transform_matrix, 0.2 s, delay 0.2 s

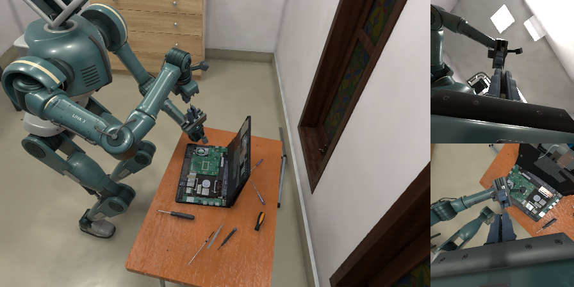R 438 15 409, 0 34 -94, 81 -55 -20, 4. L 449 49 331, 0 -35 94, 52 80 30, 9. Base. Camera 685 -828 1069, -11 70 -71, 98 20 5
right matrix: 0.587 0.809 -0.003 0.438 0.761 -0.551 0.343 0.015 0.276 -0.204 -0.939 0.409; gripper: 0.004
left matrix: 0.853 0.523 -0.002 0.449 -0.490 0.798 -0.351 0.049 -0.182 0.300 0.936 0.331; gripper: 0.009
base: 0.000 0.000 0.000

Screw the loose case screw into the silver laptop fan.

right matrix: 0.587 0.809 -0.003 0.444 0.761 -0.551 0.343 0.016 0.276 -0.204 -0.939 0.403; gripper: 0.006
left matrix: 0.972 -0.236 -0.008 0.449 0.219 0.912 -0.348 0.049 0.089 0.337 0.937 0.332; gripper: 0.000
